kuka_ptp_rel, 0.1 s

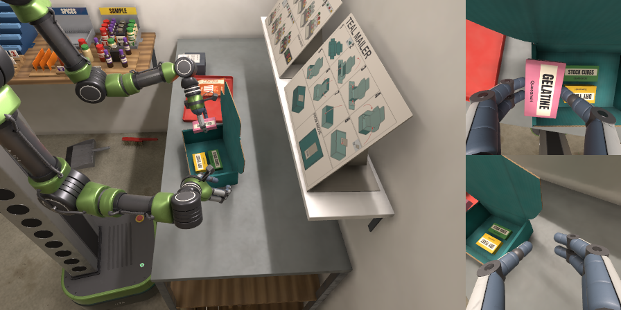R joints 25 0 102 63 -107 33, 540 -237 995, 66 39 -64, 51 -86 0, 34, tips 0 -26 146, 12 25 146, -12 25 147. L joints -5 7 98 40 -91 92, 547 107 942, 21 -1 -98, -7 -100 0, 50, tips 0 33 145, 12 -34 146, -12 -34 147. Torso joints 737. Base. Camera 437 -776 1806, 16 62 -77, 97 -23 2

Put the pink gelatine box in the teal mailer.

R: GRIP(34.0)
L: PTP_REL {A1 -3.43, A2 0.57, A3 -0.77, A4 -1.58, A5 2.55, A6 3.73}
L: GRIP(34.8)
